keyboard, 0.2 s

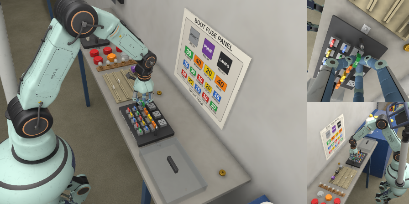R 6 799 839, 1 100 0, 90 -1 43, 3, tips 0 -13 146, 6 5 144, -4 6 143. Base. Camera 1753, 5 69 72, 100 -7 0

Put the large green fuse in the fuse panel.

> f1 z26 thumb -1 3 -3 index -2 -1 -4 middle 2 -1 -4
